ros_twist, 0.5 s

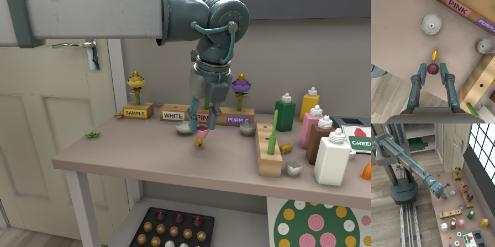R 656 453 874, -17 29 -94, 85 52 0, 31. Base. Camera 737 -37 1077, -22 90 -38, 97 23 -1

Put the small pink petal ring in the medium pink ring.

twist: {linear: {x: -0.023, y: 0.197, z: 0.135}, angular: {x: 0.00, y: 0.00, z: -0.62}}
gripper: {position: 0.021}
cmd_vel: {linear: {x: 0.000, y: 0.000}, angular: {z: 0.000}}
